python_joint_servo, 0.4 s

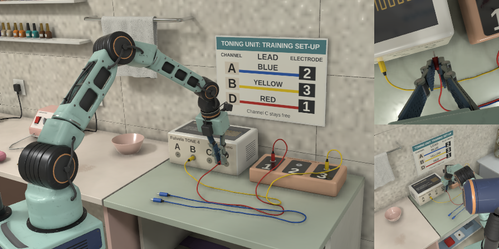R joints -17 45 -20 83 27 42 -29, 678 57 85, 27 7 -96, 26 -97 0, 12. Torso joints 274. Camera -418 -1038 728, 62 72 -31, 74 -67 -6
arm.servo_j([-0.294, 0.777, -0.357, 1.442, 0.465, 0.725, -0.507])
arm.gripper.move(0.012)
torso.move(0.274)

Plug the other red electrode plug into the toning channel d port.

arm.servo_j([-0.293, 0.792, -0.352, 1.435, 0.467, 0.719, -0.505])
arm.gripper.move(0.000)
